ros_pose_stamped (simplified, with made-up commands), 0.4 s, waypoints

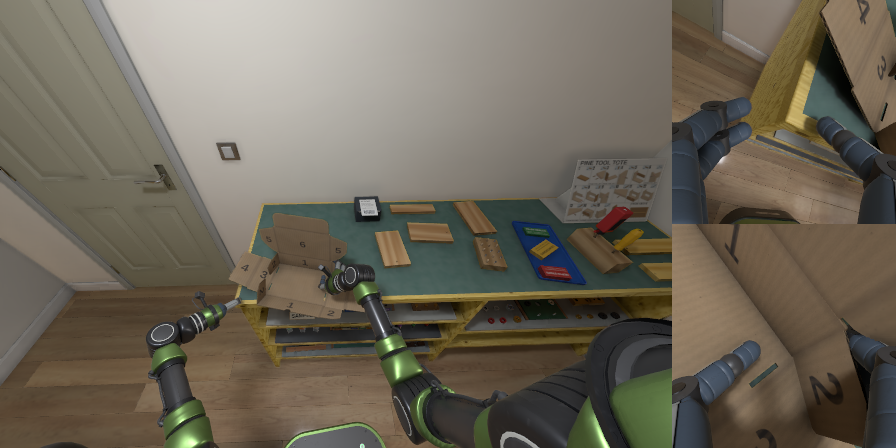R 649 -62 30, 78 13 -61, 49 -73 47, 50, tips 0 -28 144, 12 37 147, -12 41 146. L 572 309 19, 67 -16 -73, 14 -93 33, 54, tips 0 37 145, 12 -35 146, -12 -35 146. Base. Camera 109 -11 840, 70 -11 -71, -15 -99 0
right_pose: {position: {x: 0.6490, y: -0.0624, z: 0.0297}, orientation: {x: 0.825, y: 0.351, z: 0.430, w: 0.103}}
right_gripper: {position: 0.0500}
right_thumb: {thumb_x: 0.0000, thumb_y: -0.0285, thumb_z: 0.1436}
right_index: {index_x: 0.0115, index_y: 0.0368, index_z: 0.1469}
right_middle: {middle_x: -0.0115, middle_y: 0.0405, middle_z: 0.1464}
left_pose: {position: {x: 0.5723, y: 0.3091, z: 0.0192}, orientation: {x: 0.920, y: 0.126, z: 0.345, w: 0.134}}
left_gripper: {position: 0.0545}
left_thumb: {thumb_x: 0.0000, thumb_y: 0.0365, thumb_z: 0.1452}
left_index: {index_x: 0.0115, index_y: -0.0352, index_z: 0.1464}
left_middle: {middle_x: -0.0115, middle_y: -0.0349, middle_z: 0.1463}
base: {forward: 0.0000, left: 0.0000, turn_left: 0.000}

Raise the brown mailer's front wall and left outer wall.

right_pose: {position: {x: 0.6481, y: -0.0647, z: 0.0158}, orientation: {x: 0.826, y: 0.359, z: 0.419, w: 0.117}}
right_gripper: {position: 0.0549}
right_thumb: {thumb_x: 0.0000, thumb_y: -0.0358, thumb_z: 0.1455}
right_index: {index_x: 0.0115, index_y: 0.0332, index_z: 0.1468}
right_middle: {middle_x: -0.0115, middle_y: 0.0395, middle_z: 0.1464}
left_pose: {position: {x: 0.5780, y: 0.3123, z: 0.0150}, orientation: {x: 0.922, y: 0.082, z: 0.364, w: 0.098}}
left_gripper: {position: 0.0543}
left_thumb: {thumb_x: 0.0000, thumb_y: 0.0370, thumb_z: 0.1450}
left_index: {index_x: 0.0115, index_y: -0.0351, index_z: 0.1464}
left_middle: {middle_x: -0.0115, middle_y: -0.0351, middle_z: 0.1460}
base: {forward: 0.0001, left: -0.0001, turn_left: 0.000}
